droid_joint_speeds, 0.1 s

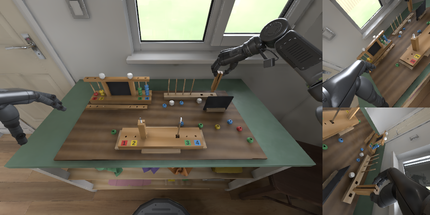R joints 103 42 -76 55 110 -74 -76, 677 -291 191, 37 -6 -93, 16 99 0, 19, tips 16 29 124, 24 63 125, 6 62 126, -10 41 58, -21 41 53. L joints 110 94 -66 133 97 -82 27, 355 333 223, 0 0 -100, -97 26 0, 96, tips 15 12 123, 21 -106 124, 4 -106 125, -13 -107 122, -28 -104 102. Torso joints 185. Base. Head 0 37. Camera 160 0 487, 69 0 -72, 0 -100 0

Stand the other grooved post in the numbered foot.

[0.38, 0.30, -0.36, 1.06, -0.39, 0.31, 1.49, 0.96, 0.000, 0.000, 0.000, 0.000, 0.000, 0.000, 0.000, 0.000, 0.000, 0.000, 0.007, -0.014, -0.003, 0.008, -0.017, 0.00, -0.01, 0.00, -0.01, 0.00, -0.01, 0.00, 0.00, 0.000, 0.000, 0.000, 0.000, 0.000, 0.000, 0.000, 0.000, 0.000, 0.000, 0.000, 0.000, 0.000, 0.000, 0.000, -0.002, 0.000, 0.000, 0.00, 0.00, 0.00]
